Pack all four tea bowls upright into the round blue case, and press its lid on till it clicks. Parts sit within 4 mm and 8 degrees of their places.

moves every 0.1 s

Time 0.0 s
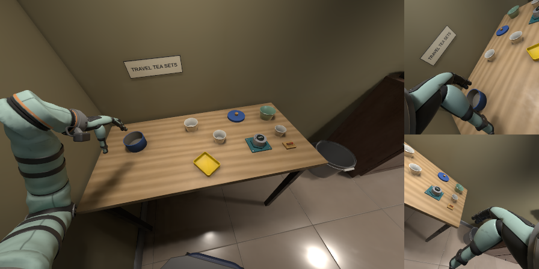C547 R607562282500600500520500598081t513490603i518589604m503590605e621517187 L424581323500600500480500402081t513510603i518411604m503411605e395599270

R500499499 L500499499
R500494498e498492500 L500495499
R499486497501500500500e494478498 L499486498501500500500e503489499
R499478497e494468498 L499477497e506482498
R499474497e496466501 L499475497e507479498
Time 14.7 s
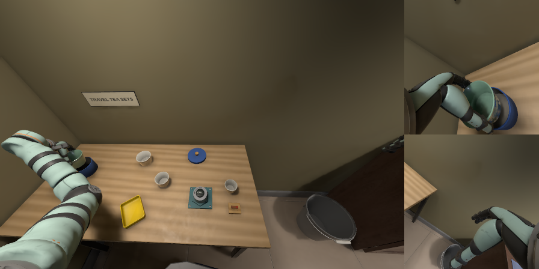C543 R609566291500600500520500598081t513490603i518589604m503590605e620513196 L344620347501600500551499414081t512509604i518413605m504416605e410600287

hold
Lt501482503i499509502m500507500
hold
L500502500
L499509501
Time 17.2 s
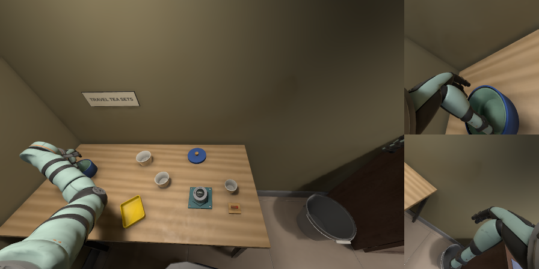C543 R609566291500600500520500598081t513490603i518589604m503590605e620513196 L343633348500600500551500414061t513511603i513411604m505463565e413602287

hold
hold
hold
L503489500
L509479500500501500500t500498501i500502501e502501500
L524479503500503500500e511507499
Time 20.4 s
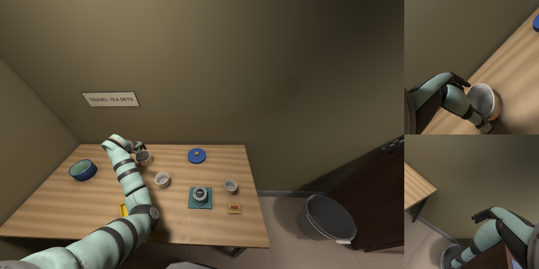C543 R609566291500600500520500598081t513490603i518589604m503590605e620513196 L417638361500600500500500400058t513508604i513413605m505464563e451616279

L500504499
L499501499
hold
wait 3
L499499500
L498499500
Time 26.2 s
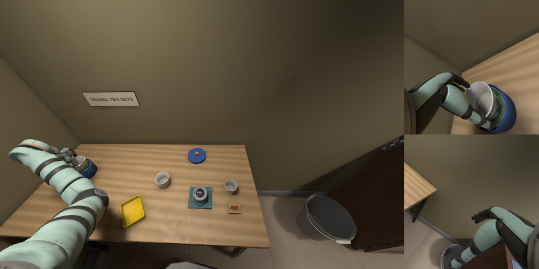C543 R609566291500600500520500598081t513490603i518589604m503590605e620513196 L345628344500600500550500414049t513504605i513421606m505462553e414604286

L501515499
L500511499500500499500
L500507499t500488502i500511501
L500503499t500496501i500504501
Lt500501500i500499500
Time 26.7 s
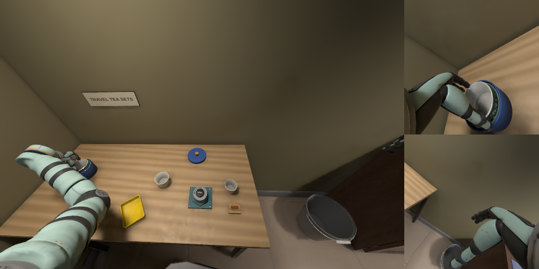C543 R609566291500600500520500598081t513490603i518589604m503590605e620513196 L345634344501600500550500414051t512505605i513420606m505462553e415605285

Lt500501500i500499500
Lt500501500i500499500
Lt500501500i500499500
Li500496500m500501504
L501497499i500496499m500500505
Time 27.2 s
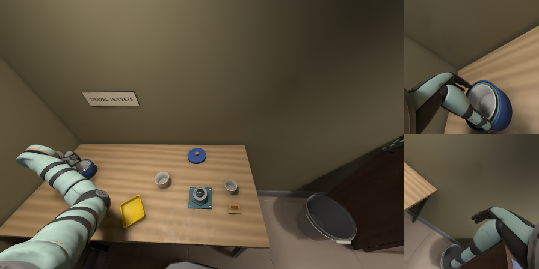C543 R609566291500600500520500598081t513490603i518589604m503590605e620513196 L345633344501600500550500414054t513507604i513416605m505463555e415605286

L502489499t500501500i500497499m500500505e499501498
L507481498t500498500i500501500m500500507
L522480496500503500500t500495501i500502500m500501505
L537483494500507500500t500498500i500498499
L546490492500512500500t500497501i500499500e521520487
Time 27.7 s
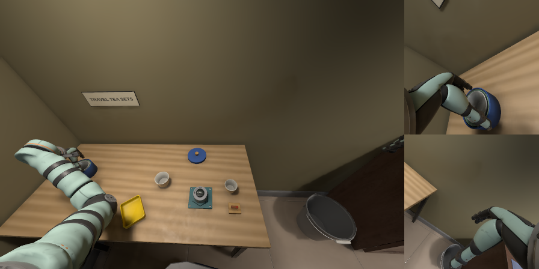C543 R609566291500600500520500598081t513490603i518589604m503590605e620513196 L357625342500600500544500410049t513504605i513421607m505464562e419608284

L551497491500515500500t500492502i500505501m500500498e521521482
L552499491500516499500t500485502i500513501m500500497e521519481
L552500492500516499500e520517482
L552501492500516499500t500491501m500500497e519516482
L552500492500516499500t500511498i500488498m500500503e518514482
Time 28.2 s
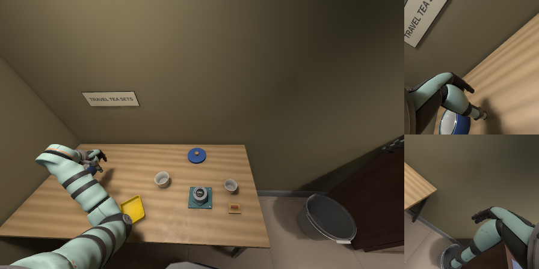C543 R609566291500600499520500598081t513490603i518589604m503590605e620513196 L386625338499600501516501401029t513490607i513433608m505464559e431619274

L552500492500516499500t500515498i500484498e517511482
L552500491499516499500e516510482
L552500491499516499500t500507498e516508484
L552500492500517499500e516507485
L551500492500516499500e516506485
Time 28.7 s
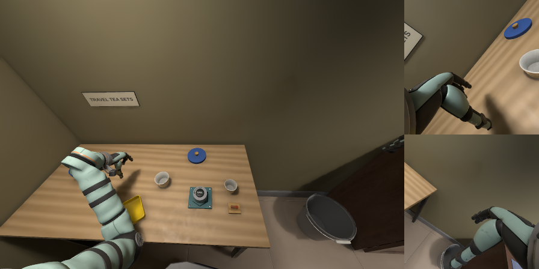C543 R609566291500600500520500598081t513490603i518589604m503590605e620513196 L414626334499600501486501401051t513504605i513417606m505464563e440624264

L551500492500516499500e516505486
L551500492499516499500e510505485
L551501492499516500500e504505485
L547502492500516499500e500504487
L542503493500516499500e498503490
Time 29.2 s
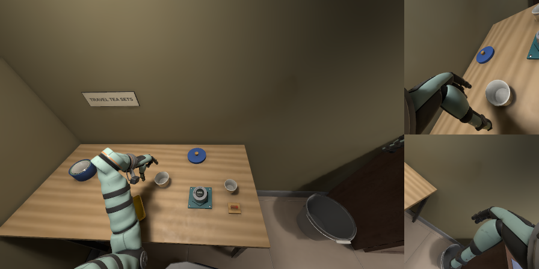C543 R609566291500600500520500598081t513490603i518589604m503590605e620513196 L442627330499600501457500410052t513505604i513417606m505464563e445627256

L531505495500513499500e500502493
L518506496500509499500e499501495
L508504498500505499500e498501497
L502501499e499500500
Le500500501
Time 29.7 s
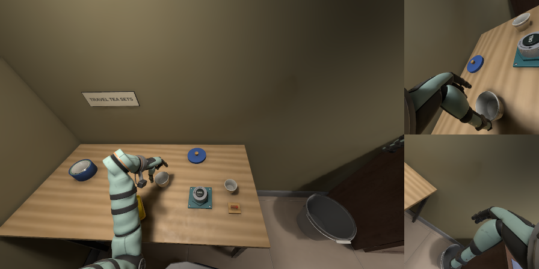C543 R609566291500600500520500598081t513490603i518589604m503590605e620513196 L449629329500600501447500415052t513505604i513417606m505464563e444628253

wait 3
L498499499
hold
L498499500
hold
hold
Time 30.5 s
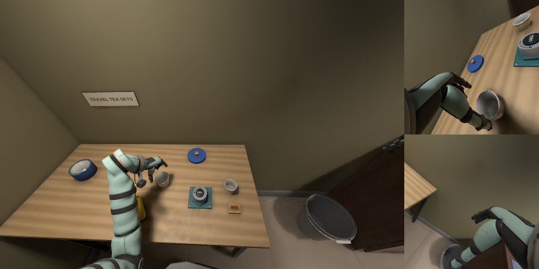C543 R609566291500600500520500598081t513490603i518589604m503590605e619513196 L449629329500600501447500415052t513505604i513417606m505464563e444628253

hold
L499505499
L499512499e502501493
L500515499e497502491
L500515499499500500500e495501492
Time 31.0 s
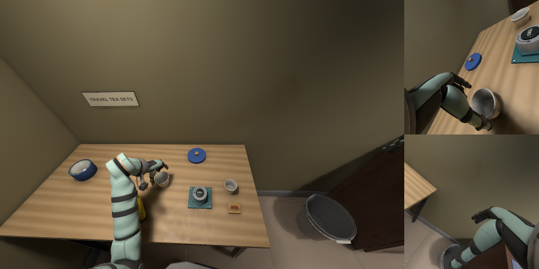C543 R609566291500600500520500598081t513490603i518589604m503590605e619513196 L449635329500600500447500415052t513505604i513417606m505464563e444628250

L499513499e496501493
L499510499e498501494
L499507499
L499505500
hold
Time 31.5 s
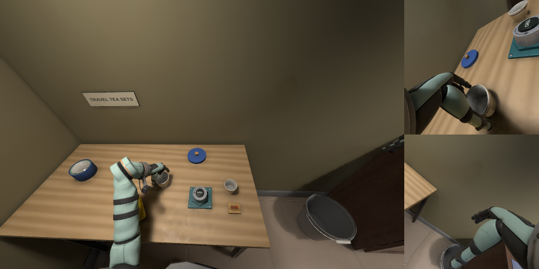C543 R609566291500600500520500598081t513490603i518589604m503590605e620513196 L449640329500600500447500415052t513505604i513417606m505464563e443629248

hold
hold
Lt500494500i500503499
hold
Li500503499
Lt500495500i500505500
